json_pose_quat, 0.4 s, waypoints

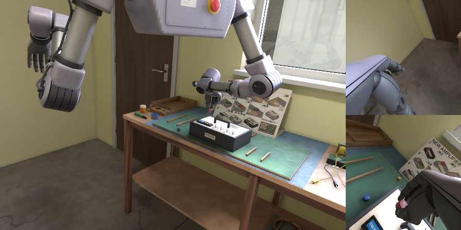R 282 -434 150, 1 0 -100, 54 -84 0, 13, tips 15 31 124, 21 59 126, 5 59 125, -12 43 56, -28 40 51. L 440 320 353, 0 0 -100, -100 0 0, 96, tips 15 12 123, 26 -105 124, 5 -106 125, -16 -106 122, -40 -102 103. Base. Camera -635 444 536, 77 -54 -32, -55 -83 7
{"right": {"position": [0.282, -0.434, 0.150], "rotation": [0.001, -0.960, -0.280, -0.004], "gripper": 0.013, "thumb": [0.015, 0.031, 0.124], "index": [0.021, 0.059, 0.126], "middle": [0.005, 0.059, 0.125], "ring": [-0.012, 0.043, 0.056], "little": [-0.028, 0.040, 0.051]}, "left": {"position": [0.440, 0.320, 0.353], "rotation": [0.001, 0.708, -0.707, -0.001], "gripper": 0.096, "thumb": [0.015, 0.012, 0.123], "index": [0.026, -0.105, 0.124], "middle": [0.005, -0.106, 0.125], "ring": [-0.016, -0.106, 0.122], "little": [-0.040, -0.102, 0.103]}, "base": [0.000, 0.000, 0.000]}

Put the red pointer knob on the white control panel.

{"right": {"position": [0.205, -0.407, 0.144], "rotation": [0.002, -1.000, 0.001, 0.000], "gripper": 0.000, "thumb": [0.017, 0.044, 0.121], "index": [0.021, 0.050, 0.123], "middle": [0.005, 0.054, 0.123], "little": [-0.027, 0.040, 0.051]}}
